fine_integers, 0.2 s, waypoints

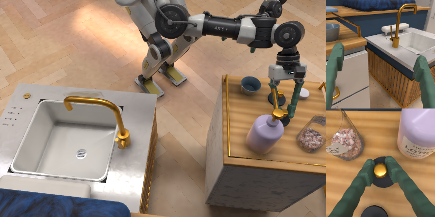R 827 -122 470, 52 -32 -79, -53 -85 -1, 17. L 485 47 433, 15 -99 -7, -98 -14 -14, 124. Camera 943 -703 1191, -44 34 -83, 62 78 -1
82693,-12172,46960,27135,-7768,9277,1722,48464,4681,43280,13095,-12981,13783,12400

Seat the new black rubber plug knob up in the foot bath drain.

82465,-11969,48412,27116,-7786,9250,124,48444,4687,43264,13098,-12982,13780,12400
